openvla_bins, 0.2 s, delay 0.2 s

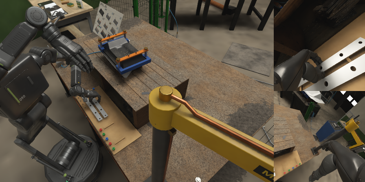R -247 -112 747, 5 69 72, 94 21 -26, 96, tips 15 -12 123, 21 106 124, 4 106 125, -13 107 122, -28 104 102. L -332 91 1417, 5 68 73, -80 46 -38, 27, tips 15 -25 124, 24 -66 126, 7 -67 125, -10 -40 59, -21 -40 53. Base. Camera 1090, -5 -69 -73

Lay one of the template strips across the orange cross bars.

128 128 128 128 128 128 255 128 128 128 128 128 128 128 128 128 128 128 128 128 128 128 129 120 118 128 128 128 32 128 128 128 128 128 128 128 128 128 127 127 128 128 127 127 128 128 128
